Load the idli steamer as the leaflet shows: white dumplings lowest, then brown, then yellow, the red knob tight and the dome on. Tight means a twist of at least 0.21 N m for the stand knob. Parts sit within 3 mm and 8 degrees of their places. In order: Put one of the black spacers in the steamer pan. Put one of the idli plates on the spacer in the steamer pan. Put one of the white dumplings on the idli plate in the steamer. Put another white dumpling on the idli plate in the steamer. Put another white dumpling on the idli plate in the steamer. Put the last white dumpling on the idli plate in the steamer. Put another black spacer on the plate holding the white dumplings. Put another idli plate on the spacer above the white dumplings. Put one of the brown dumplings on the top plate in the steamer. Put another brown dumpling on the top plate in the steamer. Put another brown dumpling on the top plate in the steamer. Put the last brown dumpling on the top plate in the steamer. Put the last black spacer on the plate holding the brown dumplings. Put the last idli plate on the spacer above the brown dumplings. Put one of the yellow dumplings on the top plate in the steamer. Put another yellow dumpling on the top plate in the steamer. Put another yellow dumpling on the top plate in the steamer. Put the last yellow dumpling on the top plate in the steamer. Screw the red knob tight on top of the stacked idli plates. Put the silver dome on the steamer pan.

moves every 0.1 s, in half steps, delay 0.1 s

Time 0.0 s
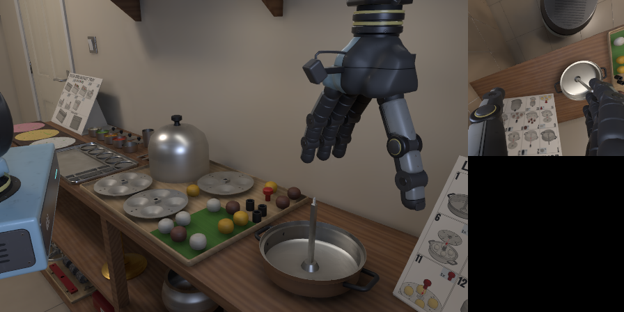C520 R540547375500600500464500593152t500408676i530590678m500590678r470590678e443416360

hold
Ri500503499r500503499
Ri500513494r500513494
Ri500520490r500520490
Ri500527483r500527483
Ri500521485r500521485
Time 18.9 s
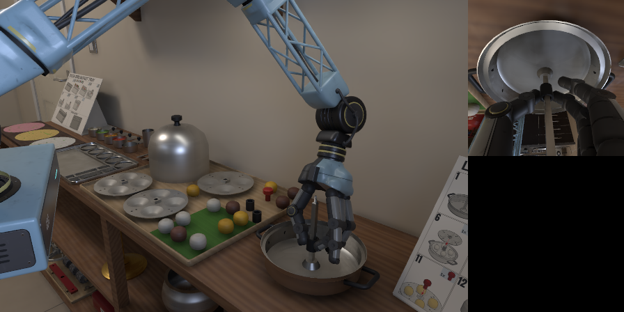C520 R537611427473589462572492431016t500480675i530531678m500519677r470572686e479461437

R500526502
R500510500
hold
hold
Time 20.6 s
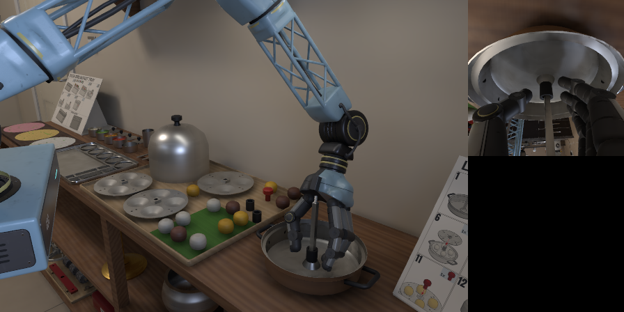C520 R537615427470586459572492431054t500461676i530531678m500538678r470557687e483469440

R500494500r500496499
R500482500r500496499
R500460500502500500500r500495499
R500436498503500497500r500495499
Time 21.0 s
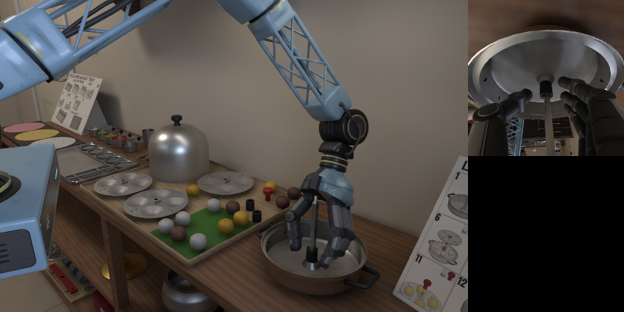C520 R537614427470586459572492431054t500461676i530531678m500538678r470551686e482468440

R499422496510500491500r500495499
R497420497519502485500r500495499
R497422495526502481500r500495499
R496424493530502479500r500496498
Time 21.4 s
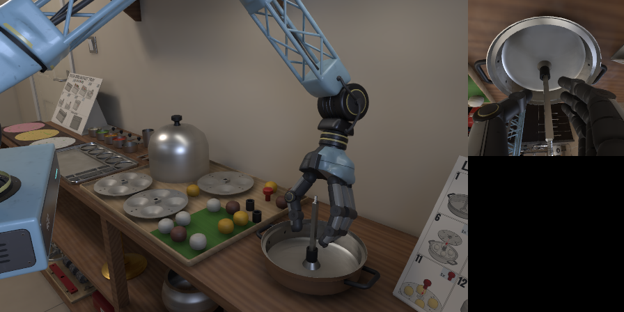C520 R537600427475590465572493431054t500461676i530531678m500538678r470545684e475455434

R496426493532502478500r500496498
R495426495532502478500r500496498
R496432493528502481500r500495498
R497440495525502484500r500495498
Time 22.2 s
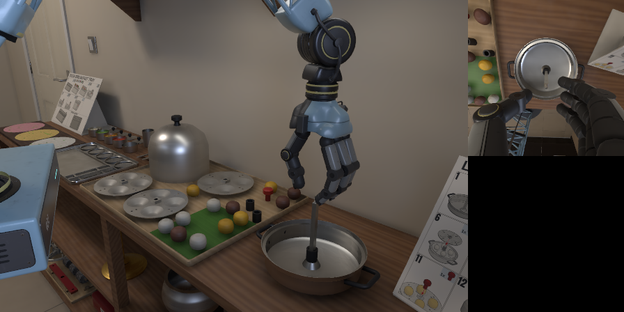C520 R536576426500600499570500428054t500461676i530531678m500538678r470532679e455426408

hold
hold
hold
Rt500497501i500505501m500503501r500505501
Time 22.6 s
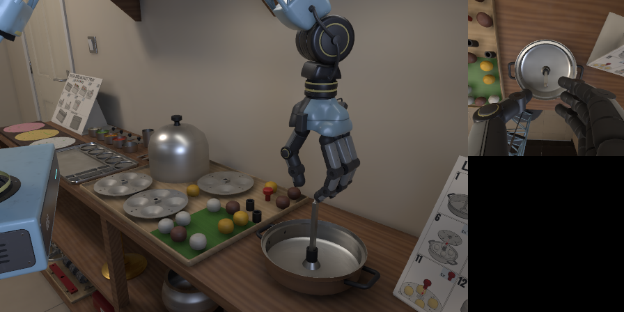C520 R536575426501600500570500428054t500461676i530531678m500538678r470530678e455425408

Rt500488504i500520503m500515504r500521503
Rt500465505i500557500m500530504r500553501
Rt500455501i500572489m500543500r500578485
Rt500459496i500562480m500532497r500568476
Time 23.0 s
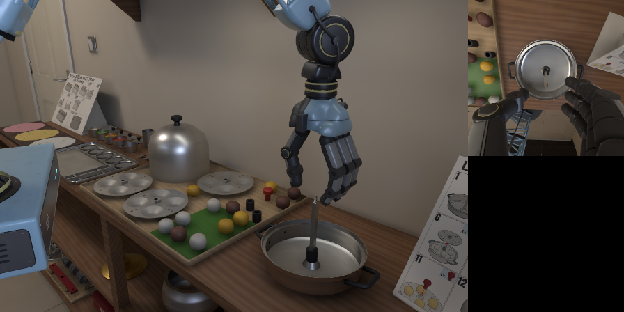C520 R536575426500600500570500428083t500448680i530556683m500554682r470555682e455425408

Ri500538479m500519496
Ri500519486m500509497r500516487
Ri500510492
hold
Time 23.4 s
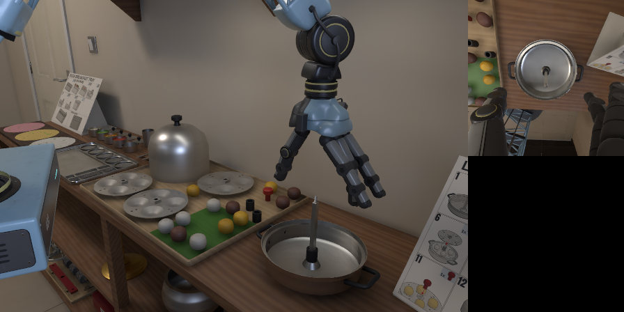C520 R536575426500600500570500428152t500410677i530620661m500587679r470622659e455425408

R496498507t500502499m500496500
R486496518t500506499m500492500
R467492536t500509499m500490500
R448490559t500510500m500490500
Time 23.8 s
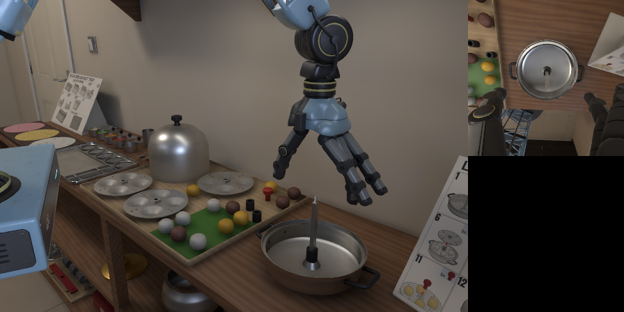C520 R535575427500600500570500428150t500412676i530624657m500585678r470624657e454425408

R434490577t500510500m500490500
R428496589t500508500m500490500
R427502591t500507500m500490500
R429510593t500506500m500489500
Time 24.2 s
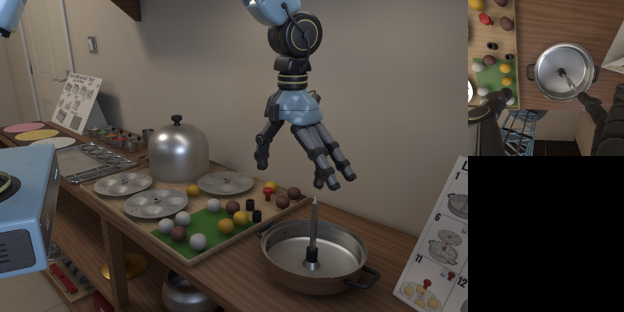C520 R522573444501600500570500428122t500424676i530625657m500570678r470624657e445422414

R432514594t500507499m500489500
R439520597t500508499m500489500
R443526598t500508499m500489500
R446528601t500508500m500489500e495518548
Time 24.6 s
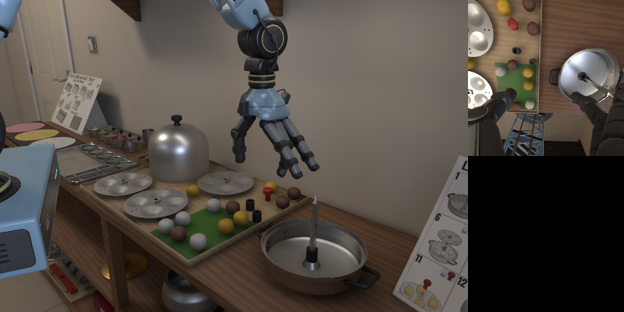C520 R509577463501600500569499428100t500433676i530625657m500556678r470624657e440424423

R450530602t500509500m500489495
R454532603t500509500m500488490
R459534604t500510500m500489486
R464534607t500509500m500490487
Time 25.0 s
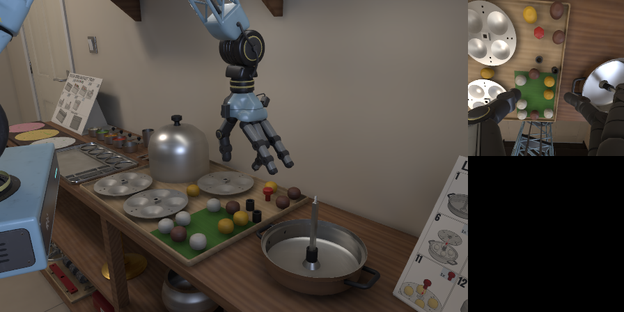C520 R500582480500600500570499428078t500441676i530625657m500543673r470624657e439427432

R470534608t500509498m500491492
R474534609t500510493m500497497
R477534610t500511488m500497499
R479534610t500511484m500497499
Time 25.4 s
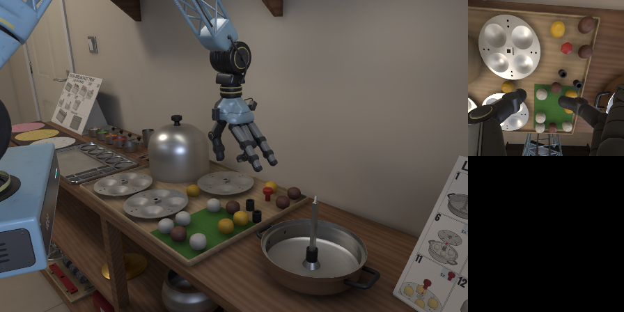C520 R493589502500600499569500428056t500452674i530625657m500531661r470624657e438435446

R482534605t500510488
R486534596t500509494m500498500
R488538581t500500504i500499500m500497499r500500501
R492546561t500501504i500497503m500489496r500498503
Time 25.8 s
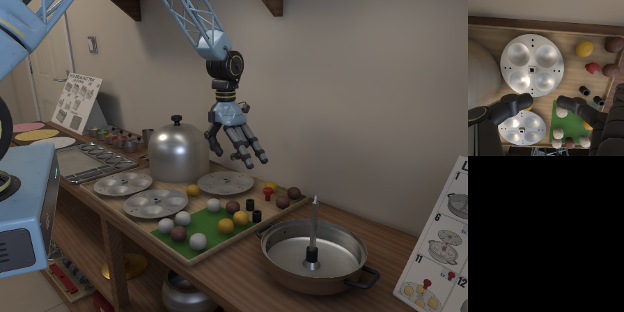C520 R490596523500600499570500428039t500466658i530625657m500529660r470624657e437446459

R495548540t500496500i500501499m500500501r500500501
R500546518t500501497m500503502
R501536504
R500524498i500502498
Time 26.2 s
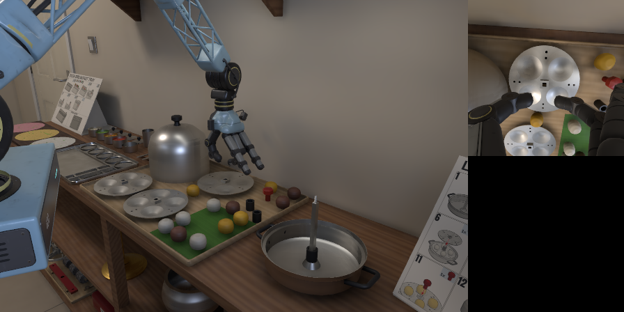C520 R488605533500600499570500428037t500465659i530623659m500526660r470624658e438455467

R500512500t500504499m500501500
Ri500504496
hold
R500500498t500501500
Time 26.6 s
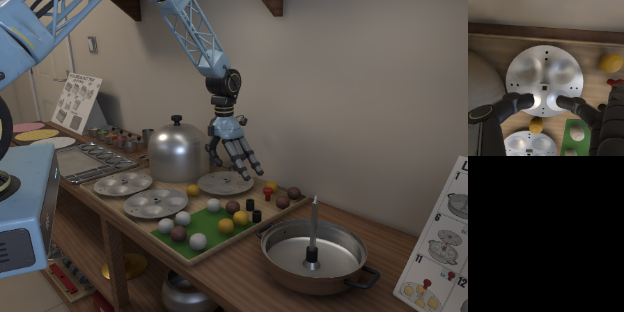C520 R488609533500600500570500428036t500469658i530622660m500528660r470624658e439457468

Ri500504496
hold
Ri500503497
R500506500
R499516502
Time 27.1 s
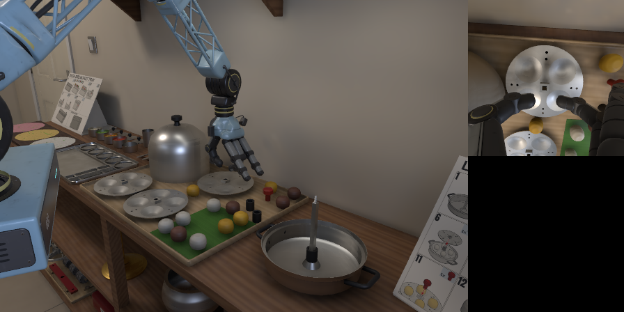C520 R488609533500600500570500428035t500469658i530622660m500528660r470624658e439457468

R497530503500502500500i500503497
R495542505
R497544503500502500500
R499542502i500503497
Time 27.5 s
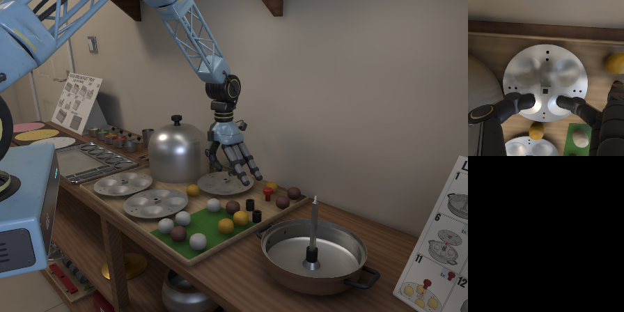C520 R488615534500600500569500428035t500470658i530621661m500528660r470624658e440462471

R500530500
R500520500
R500510500i500503497
hold
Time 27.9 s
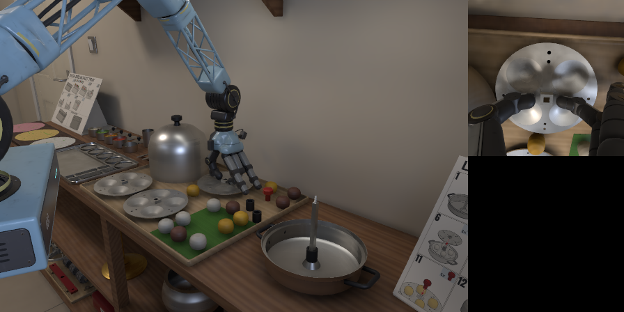C520 R488621534500600500569500427035t500470658i530619662m500528660r470624658e441465472

Ri500503497
Ri500503497
Ri500503497
Rt500501501i500507494m500499501
Rt500505501i500508493m500496501
Rt500505500
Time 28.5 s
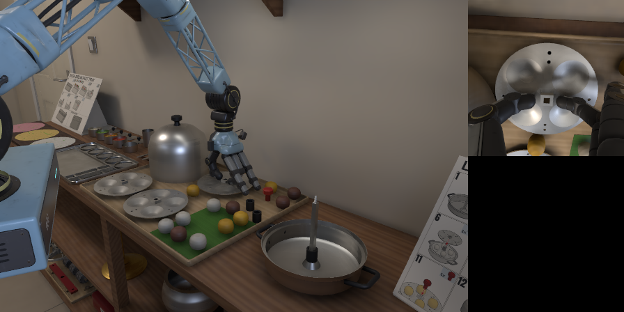C520 R488621534500600500569500427034t500470658i530619662m500527660r470624658e441465472

Rm500495500
Rt500503500m500495500
Rm500495500
Rt500503500m500500501
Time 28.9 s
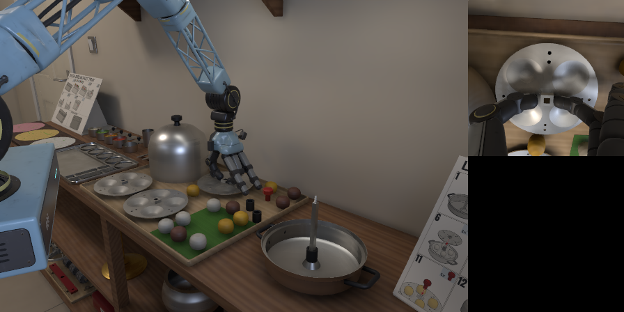C520 R488621534500600500569500427024t500475657i530621660m500522660r470624658e441465472

Rt500503500m500501500
Rt500504500
hold
Rt500503501
Rt500503501
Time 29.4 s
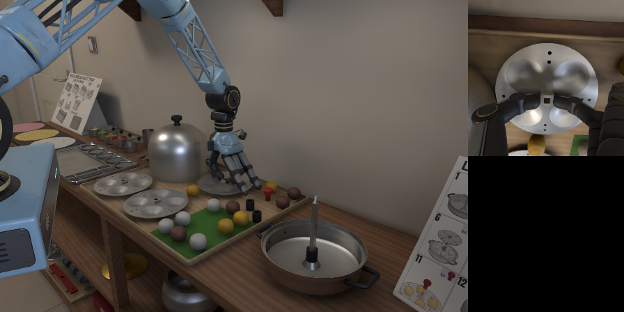C520 R488621534500600500569500427019t500480658i530621660m500523660r470624658e441465472

hold
Rt500502498i500502498m500492497r500499500
Rt500507495i500498501m500483492r500496503
Rt500511493i500495504m500477488r500493506
Ri500493505r500494505
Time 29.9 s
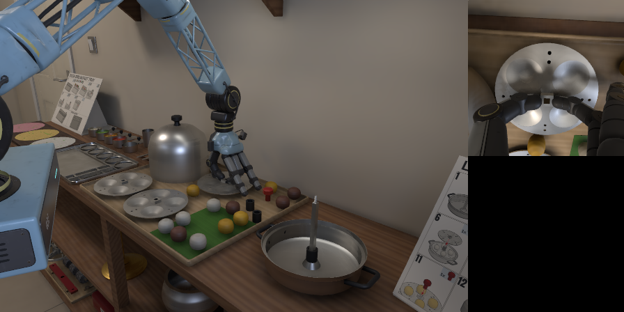C520 R488621534500600500569500427016t500481656i530617663m500520659r470617663e442465472

Rt500513494i500495504m500479489r500495504
Ri500497502r500495504
R500492498
R500482498i500499500r500497502
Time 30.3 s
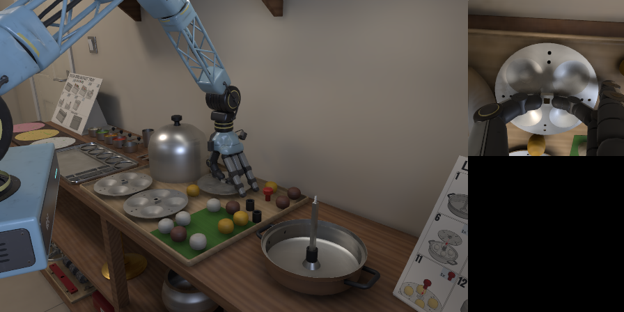C520 R488621534500600500569500427015t500481657i530608670m500520659r470610669e442465472

R500460498
R501440494
R505426470
R511426442
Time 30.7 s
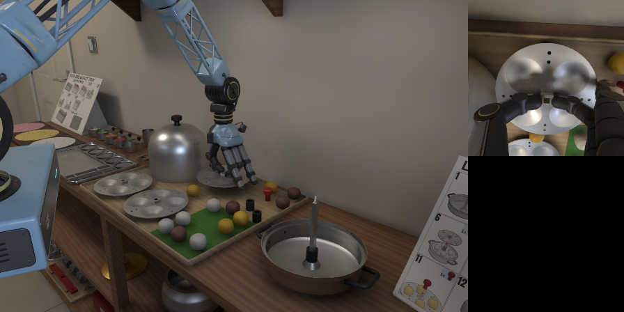C520 R488613533500600500569500427015t500481657i530604673m500519659r470606671e440461470

R515436414
R516448402
R517456397
R521456396
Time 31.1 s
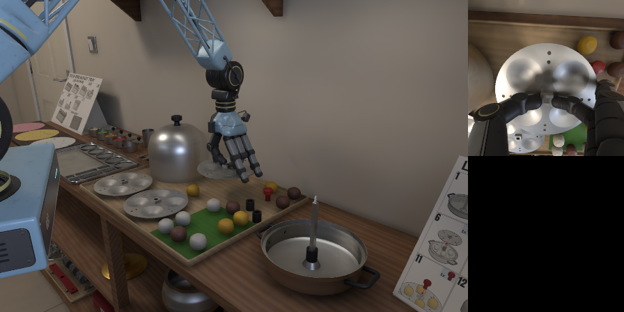C520 R490601516500600501569500427015t500481657i530604673m500519659r470606671e439447459

R525456398
R527456397e512452429
R530458399
R532458400
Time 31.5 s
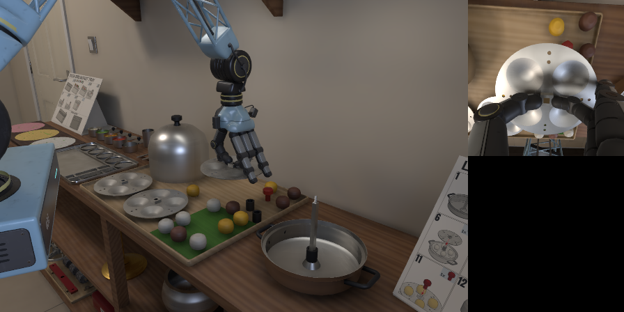C520 R495592496500600501569500427015t500481657i530604673m500519659r470606671e440436445

R534458402
R539458404
R545458405
R549460404
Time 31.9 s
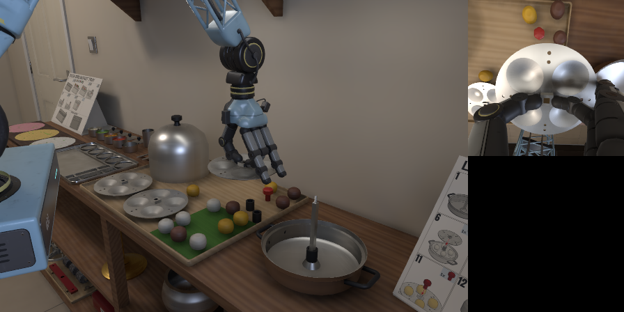C520 R504583474500600501569500427015t500481657i530604673m500519659r470606671e442427428

R552462406499498502500
R557464409
R561468412
R563472411
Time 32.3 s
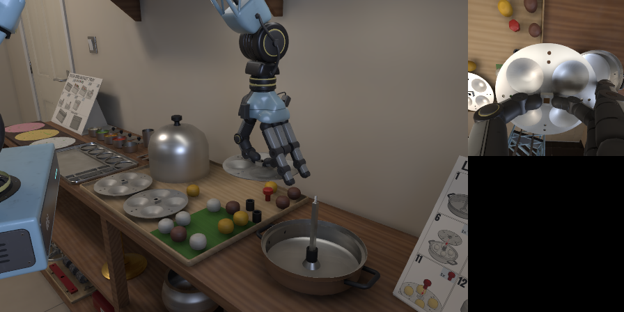C520 R513577457500600500569501428015t500481657i530604673m500519659r470606671e443424420

R566480413
R568486414
R569492418
R566496423
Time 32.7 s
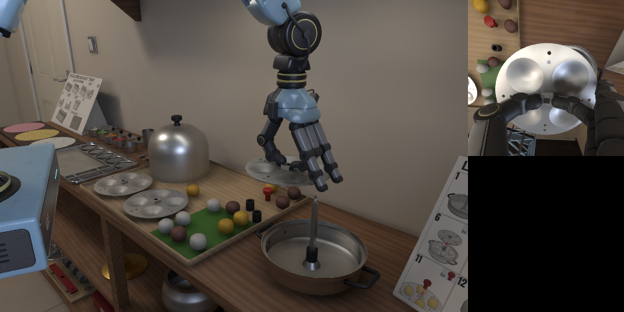C520 R528573438499600500569501428015t500481657i530604673m500519659r470606671e450423411

R555506436
R542516453
R525520474
R512518489
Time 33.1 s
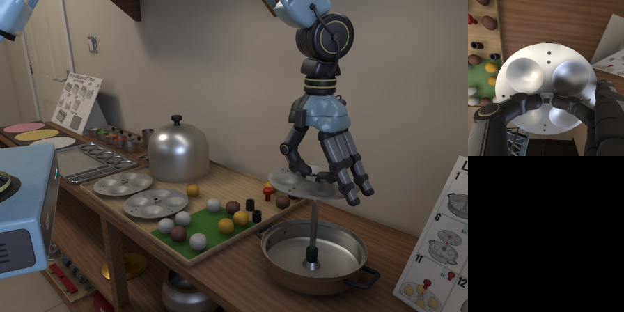C520 R537575428499600500569501428015t500481657i530604673m500519659r470606671e455425408

R503510497
R498504500
hold
hold
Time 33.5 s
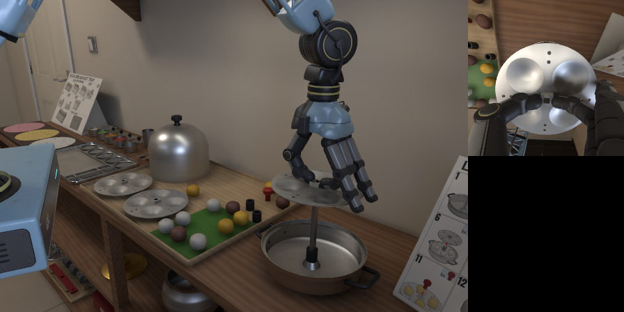C520 R537577428499600500569500428015t500481657i530604673m500519659r470606671e457427408

hold
R500502502500498498500
R500508502498498499500
R500520502
R500532500
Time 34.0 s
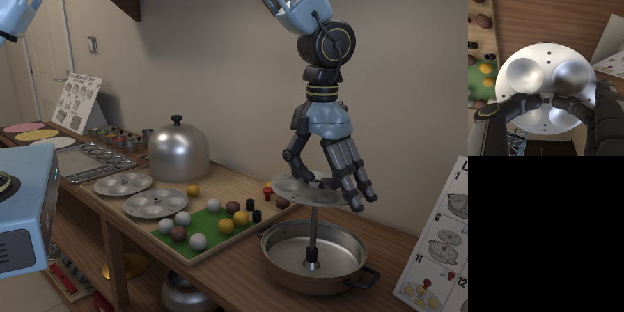C520 R537578428500600499570499429015t500481657i530604673m500519659r470606671e458428409

R500538500
R498540500
R500550500
R498564500
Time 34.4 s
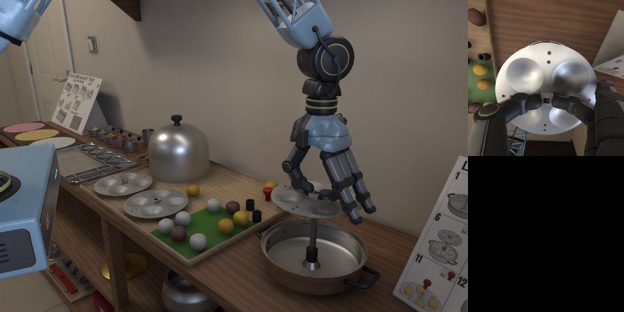C520 R538585428500600499570499429015t500481657i530604673m500520659r470606671e461430411

R500576502
R500576500
R500566500
R500550500
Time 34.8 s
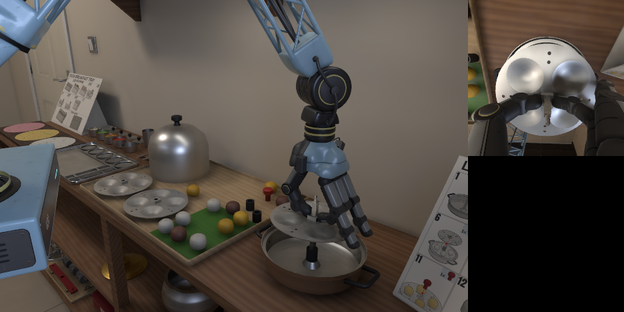C520 R538599428500600499570499429015t500481657i530603673m500520659r470606671e469437414

R498528500
R498514500
hold
hold
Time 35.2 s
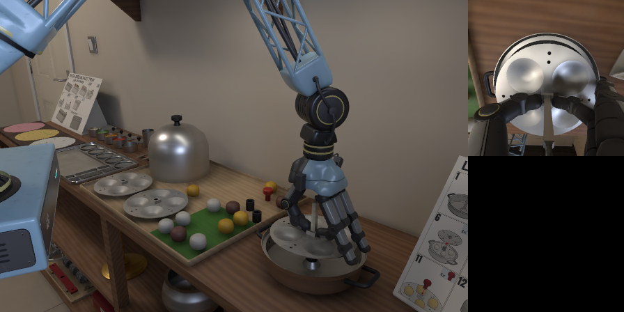C520 R538606428500600499570499429015t500481657i530603673m500520659r470606671e474441415

hold
Ri500510493r500505496
hold
Ri500510493
Ri500510493
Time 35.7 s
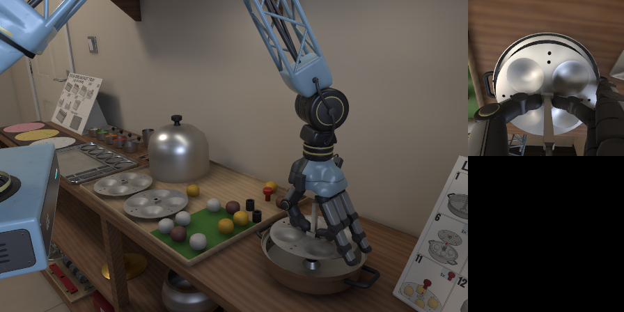C520 R538606428500600499570499428015t500481657i530606671m500520659r470606671e474441415

Ri500510493
Ri500509493r500506496
hold
hold
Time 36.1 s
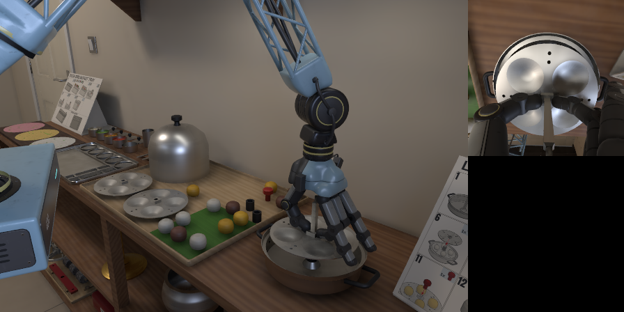C520 R538606428500600499570499429015t500481657i530616665m500520659r470607671e474441415

hold
R500498500495500505500
R502498501488500511500
R503498503480500519500
